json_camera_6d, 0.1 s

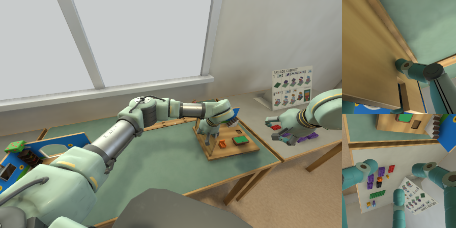R 437 57 504, 22 28 93, -3 -96 29, 49, tips 0 -41 146, 25 15 147, -24 14 147. L 175 102 665, -3 48 88, -97 18 -13, 22, tips 0 2 144, 21 -17 149, -22 -18 149. Base. Camera 590, 0 -78 -63
{"right": {"position": [0.437, 0.057, 0.504], "rotation": [-0.974, 0.092, 0.207, -0.028, -0.955, 0.295], "gripper": 0.049, "thumb": [0.000, -0.041, 0.146], "index": [0.025, 0.015, 0.147], "middle": [-0.024, 0.014, 0.147]}, "left": {"position": [0.175, 0.102, 0.665], "rotation": [0.221, 0.857, -0.465, -0.975, 0.181, -0.131], "gripper": 0.022, "thumb": [0.000, 0.002, 0.144], "index": [0.021, -0.017, 0.149], "middle": [-0.022, -0.018, 0.149]}, "base": [0.000, 0.000, 0.000]}

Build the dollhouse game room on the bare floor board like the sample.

{"right": {"position": [0.437, 0.057, 0.505], "rotation": [-0.974, 0.092, 0.207, -0.028, -0.955, 0.296], "gripper": 0.049, "thumb": [0.000, -0.041, 0.146], "index": [0.024, 0.014, 0.147], "middle": [-0.025, 0.014, 0.146]}, "left": {"position": [0.175, 0.109, 0.671], "rotation": [0.220, 0.855, -0.469, -0.975, 0.177, -0.135], "gripper": 0.019, "thumb": [0.000, -0.012, 0.136], "index": [0.019, -0.007, 0.147], "middle": [-0.018, -0.007, 0.147]}, "base": [0.000, 0.000, 0.000]}
